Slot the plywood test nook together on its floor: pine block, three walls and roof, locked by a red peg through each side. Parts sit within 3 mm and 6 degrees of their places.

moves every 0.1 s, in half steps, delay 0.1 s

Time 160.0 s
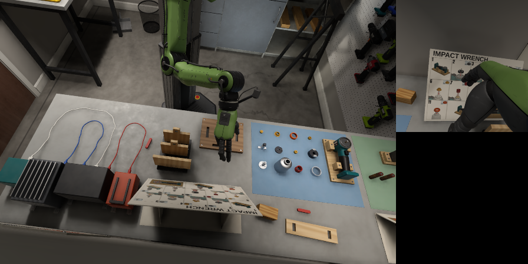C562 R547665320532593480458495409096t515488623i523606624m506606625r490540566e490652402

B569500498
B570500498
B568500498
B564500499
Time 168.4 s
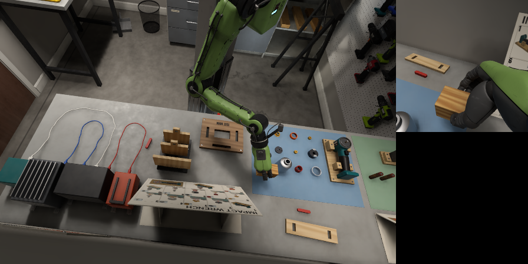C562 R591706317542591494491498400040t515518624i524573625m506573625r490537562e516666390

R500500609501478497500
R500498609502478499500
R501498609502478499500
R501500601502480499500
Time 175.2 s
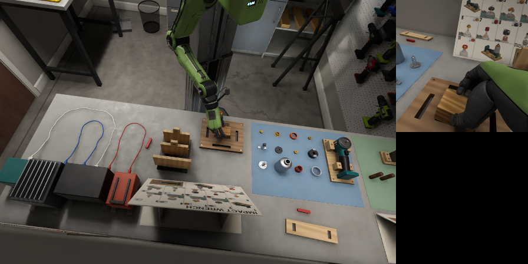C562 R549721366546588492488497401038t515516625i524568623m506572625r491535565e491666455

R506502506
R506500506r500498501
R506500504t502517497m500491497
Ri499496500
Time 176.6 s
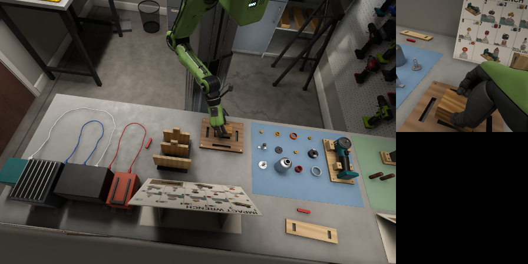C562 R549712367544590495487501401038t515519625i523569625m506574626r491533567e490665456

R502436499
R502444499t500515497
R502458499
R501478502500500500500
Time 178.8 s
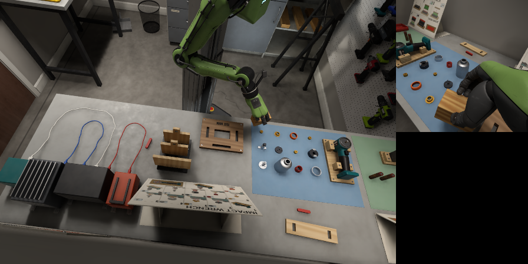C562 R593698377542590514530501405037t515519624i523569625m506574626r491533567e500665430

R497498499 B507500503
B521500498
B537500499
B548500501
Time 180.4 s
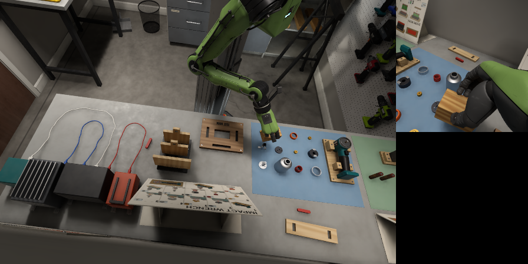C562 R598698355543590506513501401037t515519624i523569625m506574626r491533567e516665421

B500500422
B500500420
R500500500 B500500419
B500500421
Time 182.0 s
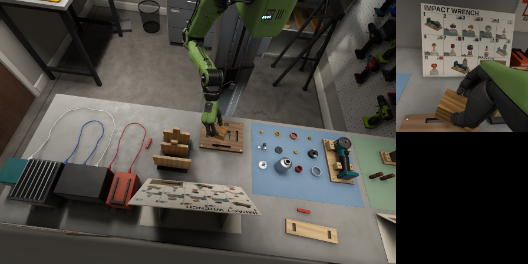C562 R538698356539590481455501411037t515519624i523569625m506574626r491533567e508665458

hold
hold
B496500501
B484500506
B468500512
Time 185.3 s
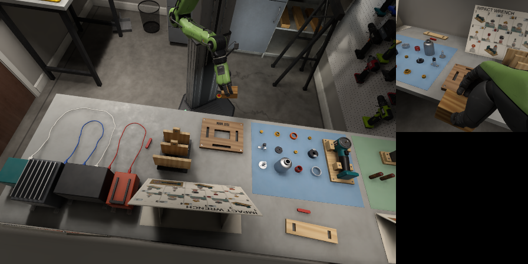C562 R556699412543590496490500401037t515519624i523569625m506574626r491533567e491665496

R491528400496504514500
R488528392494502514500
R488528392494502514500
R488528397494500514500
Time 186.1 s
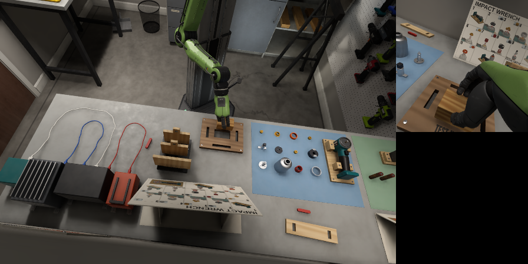C562 R552712373527596490488493401037t515519624i523569625m506574626r491533567e500669465

R494520481499498503500
R496514493
R499508496
hold
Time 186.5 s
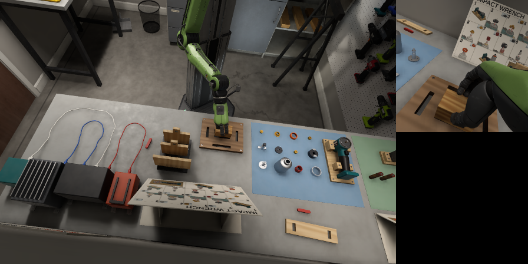C562 R551717368525596489489491401037t515519624i523569625m506574626r491533567e503669461

hold
R500498500
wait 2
R501498497503500503500
R501496497506500506500
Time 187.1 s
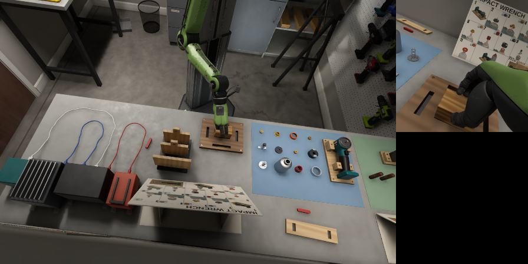C562 R551717368525596489489491401037t515519624i523569625m506574626r491533567e503669461

R503496497509500508500
R503496497509500508500
R502500499
R500506500
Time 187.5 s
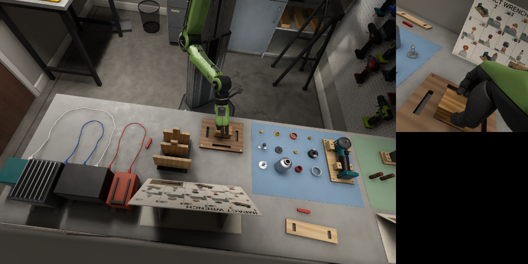C562 R551717367520598494489496401037t515519624i523569625m506574626r491533567e505669458

R501506497
R504502494
R506500494
R504500494
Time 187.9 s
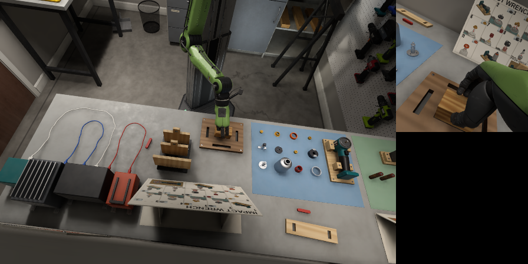C562 R551718366519598495489497401037t515519624i523569625m506574626r491533567e506669457

R501502497
R500504500499500498500
R498504501
hold
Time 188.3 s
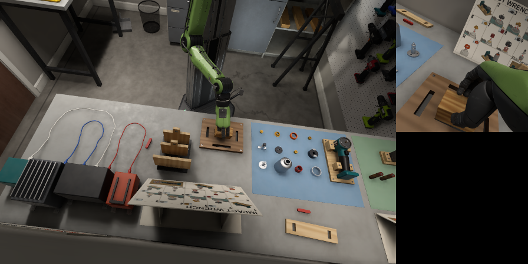C562 R552718366520598495489497401037t515519624i523569625m506574626r491533567e507669457

hold
hold
R501502502499502498500
R499504503496502495500
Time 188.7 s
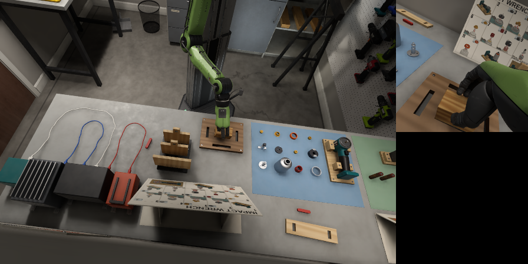C562 R552719366520598494489497401037t515519624i523569625m506574626r491533567e507669457

R497506505496502493500
R497506505494500494500
R497510505494500494500
R495514504494500494500
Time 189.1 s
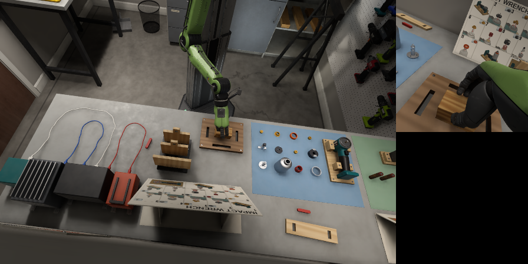C562 R552720367524597491488494401037t515519624i523569625m506574626r491533567e505669459

R495514504494500494500
R495512504494500494500
R497508503
hold
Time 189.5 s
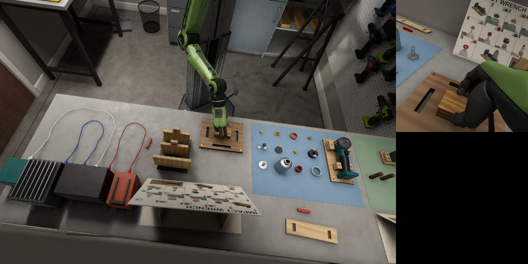C562 R551722367529595487488490401037t515519624i523569625m506574626r491533567e503669462

hold
Rt500511498i500498500m500492498
R500504500t500504500i500499500m500497500
Rt500499500i500501500m500501500
Rt500498500i500503500m500502500
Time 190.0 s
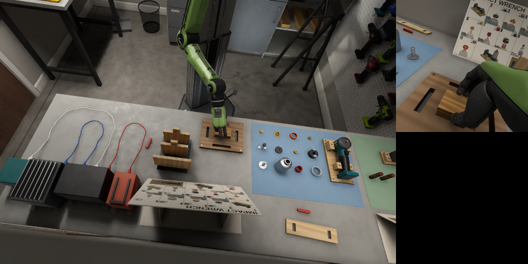C562 R551723367529595486488490401039t515518625i524569625m506575626r491533567e503669462

Rt500497500i500504500m500503500
Rt500496500i500505501m500504500
Rt500492500i500514501m500509499r500503499
Rt500494500i500516501m500507499r499504500
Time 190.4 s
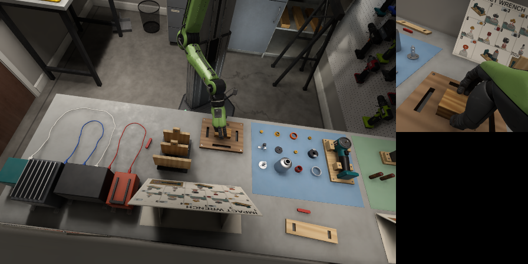C562 R551723367529595486488490401046t515514625i524572625m506579626r491533567e503669462

Rm500504499r499504500
Ri500502500r499504500
Ri500498500m500499500r500503499
hold
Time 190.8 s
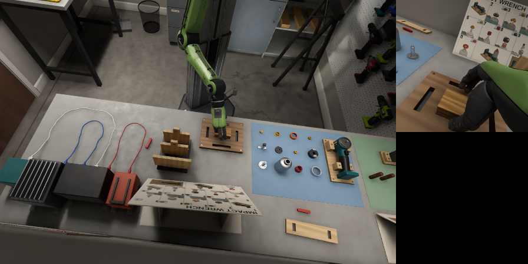C562 R551723367529595487488490401060t515509625i524585626m507585625r490539566e503669462

hold
R500498500
R500494500
R500476500
R500456500501502502500
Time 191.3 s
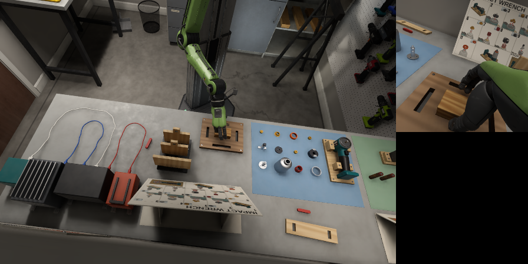C562 R551722367529595487488490401060t515509625i524584626m506584625r490540566e503669462

R499442498499502503500
R497432497499504504500
R489418493501506508500
R482406483502508512500
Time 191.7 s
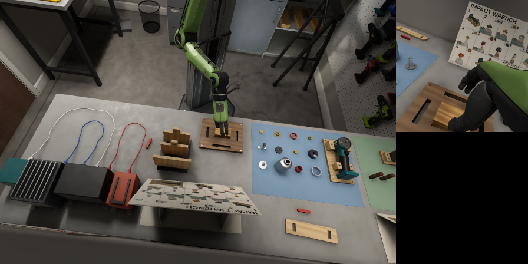C562 R550709367526595486485489402060t515509625i524584626m506584625r490540566e500668461

R467408471501512516500
R452420463502514520500
R439436453504514524500
R429454443505512528500
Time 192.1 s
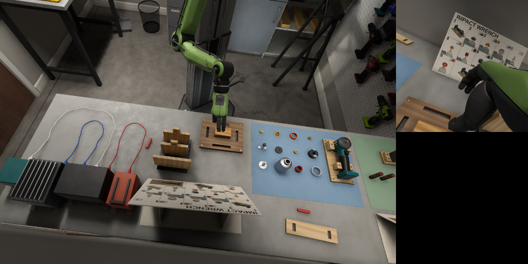C562 R541691361513598485479488403060t515509625i524584626m506584625r490540566e496664451

R423472437508508531500
R418484436512506532500
R416492435512504532500
R415496433514500529500
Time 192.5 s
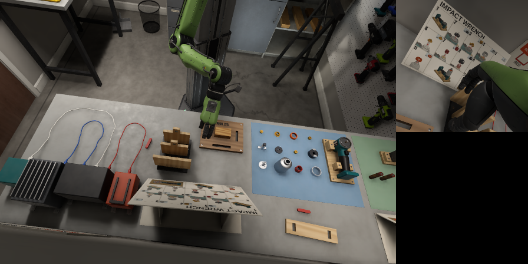C562 R524686348491599492475490404060t515509625i524584626m506584625r490540566e495658438

R414500435513496527500
R415502437512494525500
R415508437511492522500
R420518440510490518500
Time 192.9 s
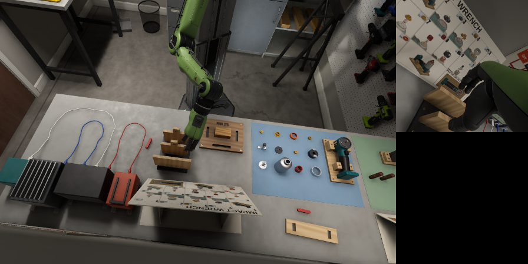C562 R506686334472596502479496402060t515509625i524584626m506584625r490540566e496650427

R431532449506490513500
R445542461505490509500
R465546478502490506500
R482540491501492502500
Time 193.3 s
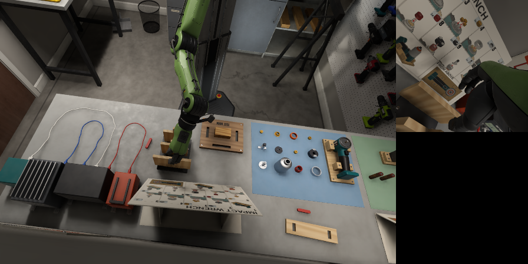C562 R492693324463593506486501401060t515509625i524584626m506584625r490540566e499644419

R496524499
R500508500
hold
hold
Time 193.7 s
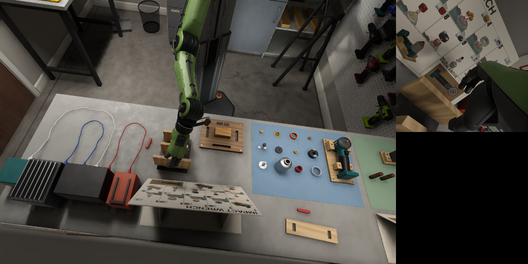C562 R491698324463593505489500401060t515509625i524584626m506584625r490540566e500644418

R500514500499500498500t500504500i500495500m500495500
R500530500
R501540502499498496500t500504500i500495500m500495500
R500540500499498496500t500504500i500495500m500495500
R500536500501500496500t500504500i500495500m500495500
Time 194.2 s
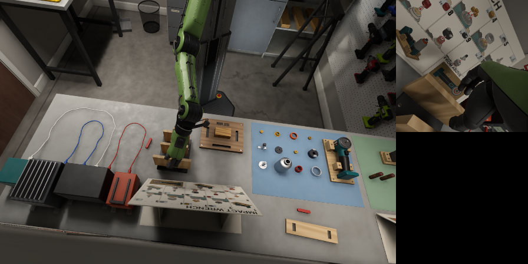C562 R491703324465593504489500401051t515513625i524579626m506579625r490540566e501644418

R500528500499500496500t500504500i500495500m500495500
R501516502499500498500t500504500i500494500m500495500
Rt500505500i500494500m500495500
Rt500505500i500494500m500495500
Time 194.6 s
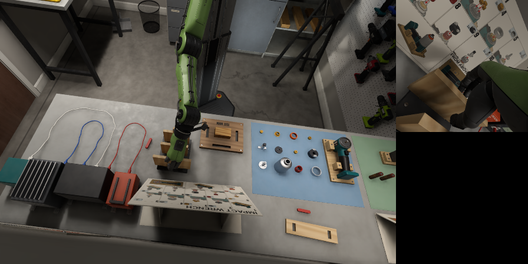C562 R491709324467594504490500401040t515517625i524573626m506573625r490540566e503644418

R500500500t500505500i500494500m500495500
Rt500505500i500494500m500495500
Rt500505500i500494500m500495500
Rt500506500i500494500m500495500
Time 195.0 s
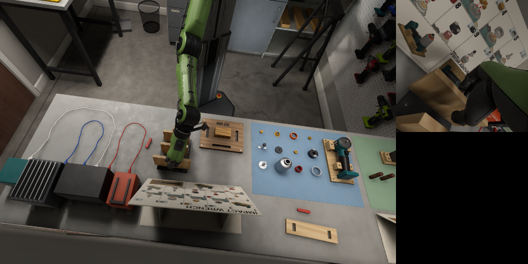C562 R491709324467594504490500401027t515523625i524565626m506566625r490540566e503644417

Rt500506500i500494500m500495500
Rt500506500i500494500m500495500
Rt500506500i500494500m500495500
Rt500506500i500493500m500495500
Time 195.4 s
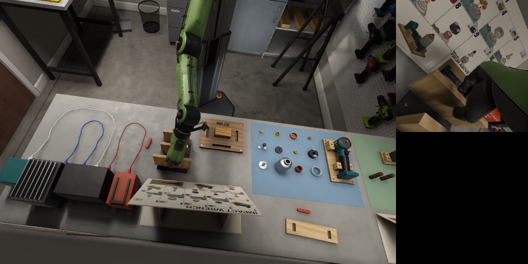C562 R491709324467594504490500401013t515530625i524558626m506560626r490540566e503644417

Rt500501499i500498499m500494499
Rm500494499
Rt500509498i499493498m500499499
Rt501517496i498491498m499498498r500501498
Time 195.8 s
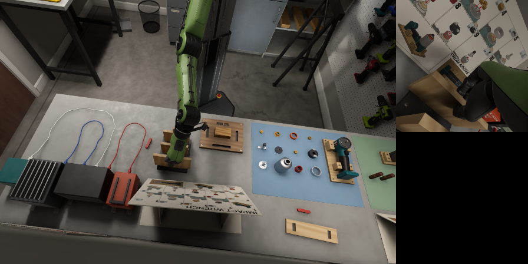C562 R491709324467594504490500401010t515530625i524555626m507554625r490540566e503644417

Rt502523494i497489497m499495497r500500497
Rt502522493i496487495m499492496r500500497
Rt502520493r500500497
Rr500500497
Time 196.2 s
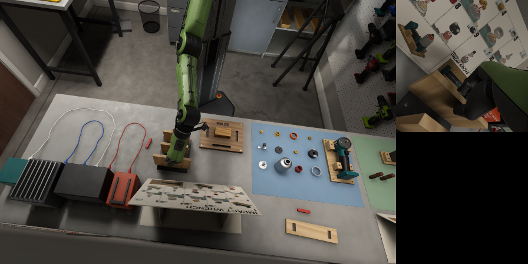C562 R491709324467594504490500401007t515534625i524555627m506555625r490540563e503644417

Rr500500497
Rr500498500
Ri499492497
hold
Ri498491497r500498501
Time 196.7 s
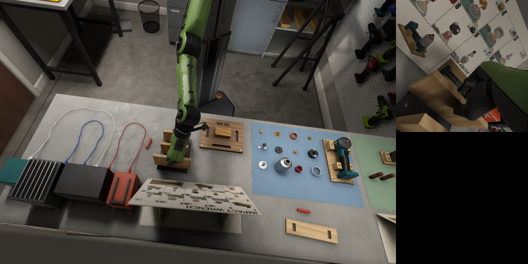C562 R491709324467594504490500401007t515534625i525555627m506555625r490538561e503644417

hold
Ri497490497r500499501
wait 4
R503484501501500502500
R504466501
R502450499499502504500
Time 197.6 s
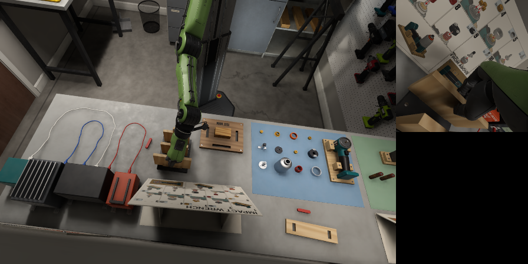C562 R491707324466594504490500401007t515534625i524556627m506555625r490537562e503644418

R501442502499504504500
R503422501497506505500
R503406503497510505500
R502396512497512505500
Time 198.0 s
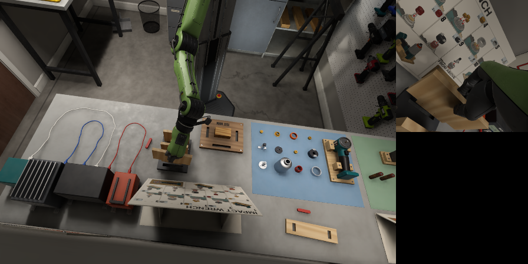C562 R491693324464593504486499401007t515534625i524556627m506556625r490537562e499644419

R501396523497512505500
R500400540498512507500
R501408556496514508500
R501422575496516508500
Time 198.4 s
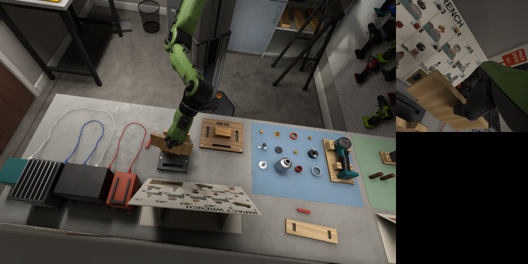C562 R491672330460591505478496403007t515534625i524556627m506556625r490537562e493642420

R499438589497516509500
R499458589497516509500
R499474582498514507500
R501484567499510504500
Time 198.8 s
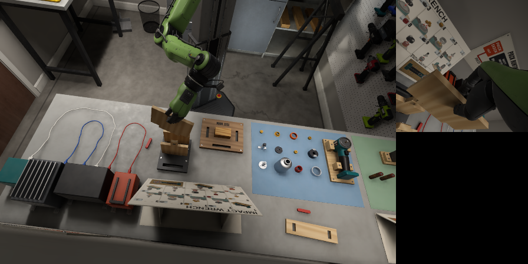C562 R491660348455589506467490406007t515534625i524556627m506556625r490537562e483641426

R501492548499508504500
R500498525
hold
R501498502
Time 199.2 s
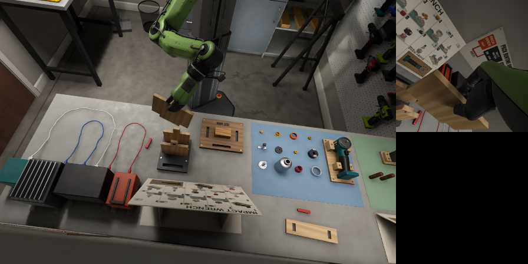C562 R491659356453588507464489408007t515534625i524556627m506556625r490537563e477641430

hold
B501500501
B508500510
R500500500 B521500526
